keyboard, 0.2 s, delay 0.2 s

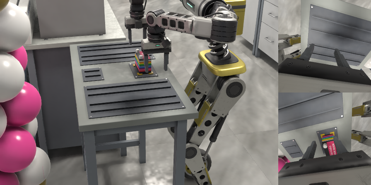R -18 649 1802, 0 100 -1, 98 1 19, 57. L 60 642 1465, 0 100 0, -98 1 -19, 67. Base. Camera 765, -1 46 89, 100 1 0

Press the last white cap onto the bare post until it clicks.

R> a7 r2 w48 z13
